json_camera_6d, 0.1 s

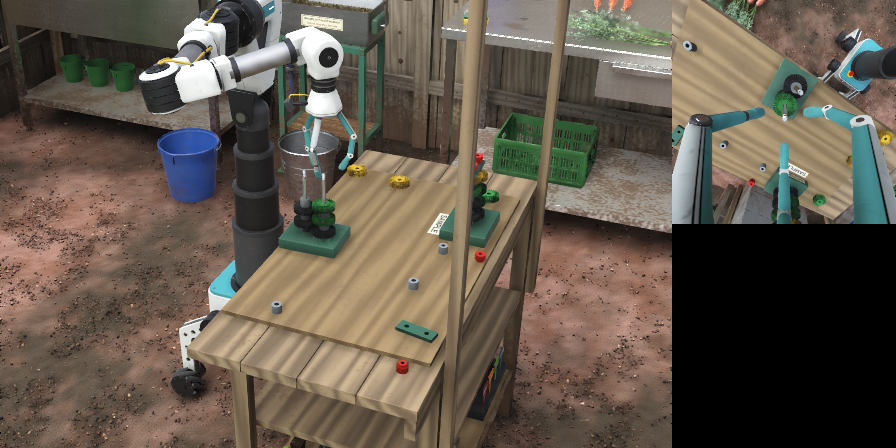R -27 -137 2327, 1 86 50, 36 -47 80, 67, tips 0 -40 199, 35 20 199, -34 20 199. Base. Camera 1290, 0 -86 -51
{"arm": {"position": [-0.027, -0.137, 2.327], "rotation": [-0.933, -0.174, 0.314, 0.359, -0.474, 0.804], "gripper": 0.067, "thumb": [0.000, -0.040, 0.199], "index": [0.035, 0.020, 0.199], "middle": [-0.034, 0.020, 0.199]}, "base": [0.000, 0.000, 0.000]}

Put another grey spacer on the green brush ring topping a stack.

{"arm": {"position": [-0.001, -0.137, 2.299], "rotation": [-0.933, -0.178, 0.311, 0.359, -0.474, 0.804], "gripper": 0.069, "thumb": [0.000, -0.041, 0.200], "index": [0.035, 0.020, 0.199], "middle": [-0.035, 0.021, 0.199]}, "base": [0.000, 0.000, 0.000]}
